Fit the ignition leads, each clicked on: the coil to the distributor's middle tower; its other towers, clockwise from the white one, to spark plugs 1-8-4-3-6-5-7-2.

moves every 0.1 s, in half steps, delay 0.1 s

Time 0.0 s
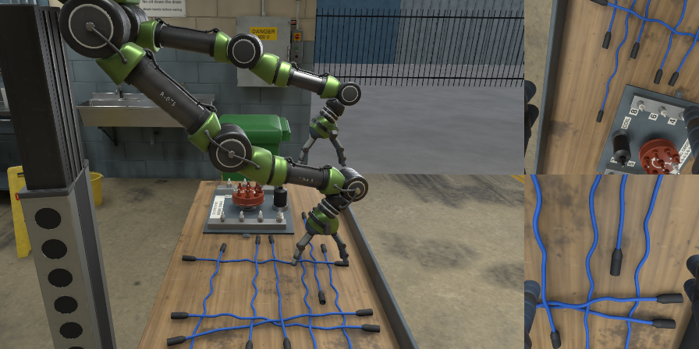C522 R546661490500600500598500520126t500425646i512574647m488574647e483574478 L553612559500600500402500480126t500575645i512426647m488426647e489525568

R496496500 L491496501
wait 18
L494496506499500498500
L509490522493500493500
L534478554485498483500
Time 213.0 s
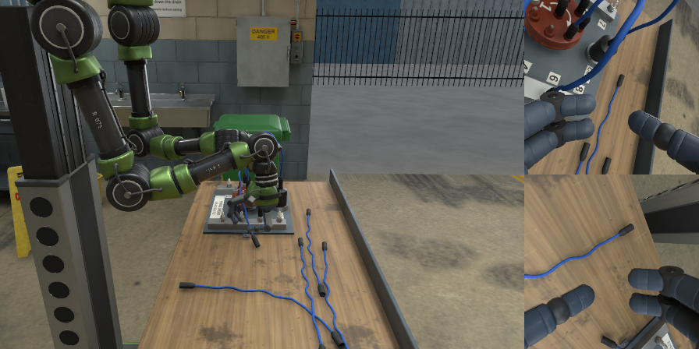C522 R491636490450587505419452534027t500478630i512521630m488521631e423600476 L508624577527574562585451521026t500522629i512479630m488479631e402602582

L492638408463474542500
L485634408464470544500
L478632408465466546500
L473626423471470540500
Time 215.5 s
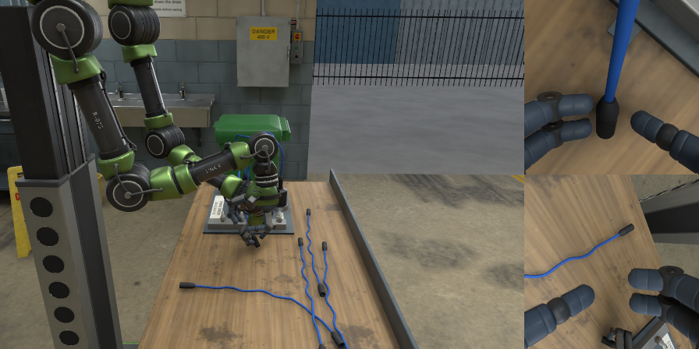C522 R491636490450587505419452534027t500478630i512521630m488521631e422600476 L499687558486597521583500556030t500524629i512477630m488477631e421600572

Lt500496500i500504500m500504500
Lm500505500
Lt500496500i500504500m500505500
Lt500496500i500504500m500505500
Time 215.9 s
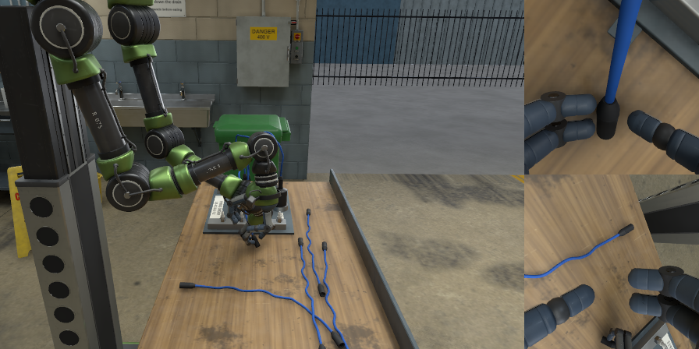C522 R491636490450587505419452534027t500478630i512521630m488521631e422600476 L499687558486597521583500556023t500521629i512480630m488481631e421600572

Lt500496501i500504501m500505500
Lt500496501i500504501m500505500
Lt500495500i500505500m500505500
Lt500495500i500505500m500500499
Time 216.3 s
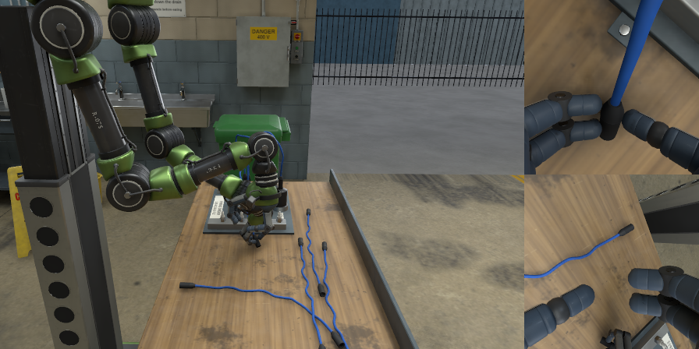C522 R491636490450587505419452534027t500478630i512521630m488521631e422600476 L499687558486597521583500556015t500517630i512484631m488485631e421600572

Lt500500499i500503500
Lt500491494i500507496m500508496
Lt500483487i500513491m500515492
Lt500477481i500518487m500519489
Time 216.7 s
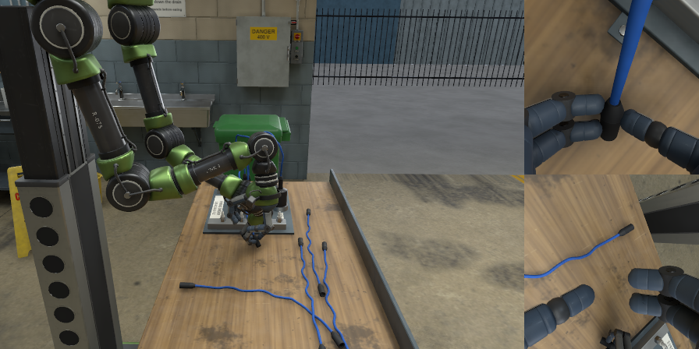C522 R491636490450587505419452534027t500478630i512521630m488521631e422600476 L499687558486597521583500556011t500514629i512486631m488486630e421600572

Lt500479484i500518488
Lt500482488i500519488m500520488
Lt500483490i500520487m500520487
hold
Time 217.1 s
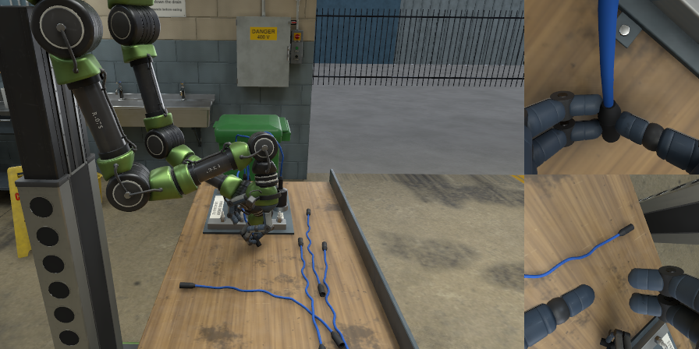C522 R491636490450587505419452534027t500478630i512521630m488521631e422600476 L499687558486597521583500556008t500511625i512485631m488486631e421600572

L498496501
L498484501
L498466501
L498438501503502501500t500484491m500520486
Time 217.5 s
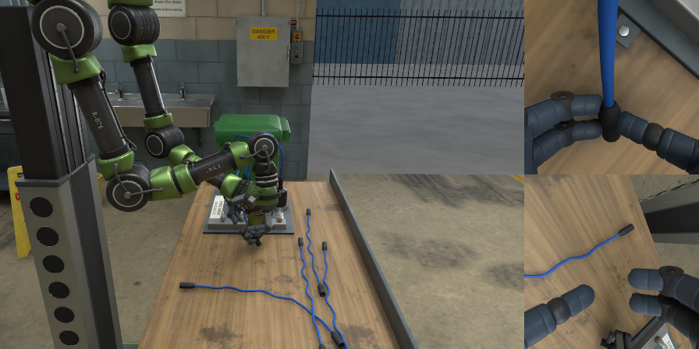C522 R491636490450587505419452534027t500478630i512521630m488521631e422600476 L499685558486597521583500556008t500511626i512485631m488486631e421600572

L499418503505506504500
L502420511512520516500
L504434518522534528500
L504448528532544536500
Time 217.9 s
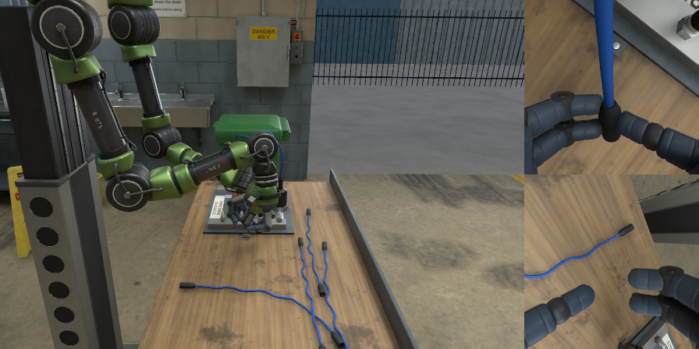C522 R491636490450587505419452534027t500478630i512521630m488521631e422600476 L499673559483595526586502550009t500511626i512486631m488486631e418600574

L493452535542546537500
L470444542552540526500t500484492i500520486m500521485
L442434550562534516500
L423424555567530505500
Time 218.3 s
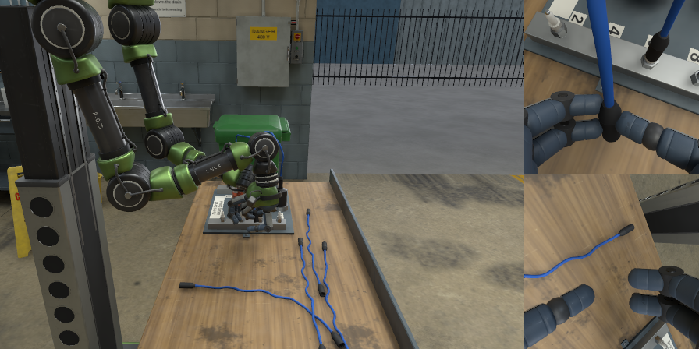C522 R491636490450587505419452534027t500478630i512521630m488521631e422600476 L497664566476580555595510529009t500511626i512486631m488486631e421600572

L420422557569528501500
L442434562567526498500
L468456565562522497500
L486504565541514498500
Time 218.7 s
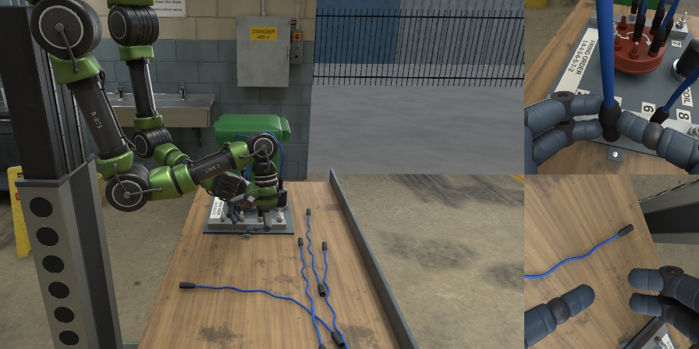C522 R491636490450587505419452534027t500478630i512521630m488521631e422600476 L486651577487552584599502514009t500511626i512486631m488486631e409602577

L492546559t500485492i500521485m500521483
L494562546507502500500
L494556532
L493534516
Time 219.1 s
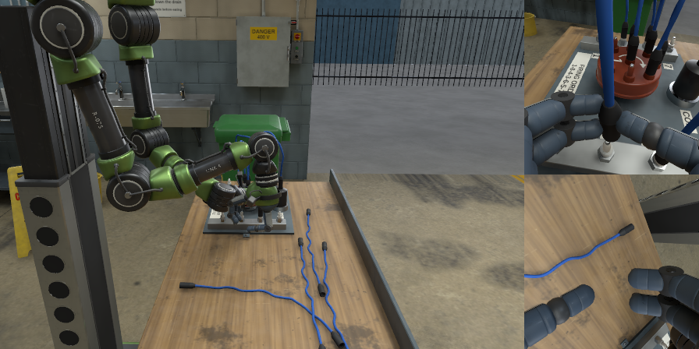C522 R491636490450587505419452534027t500478630i512521630m488521631e423600476 L485657587491540591600500510009t500512626i512486631m488486631e406602579

Lt500485493
L498504501
hold
hold
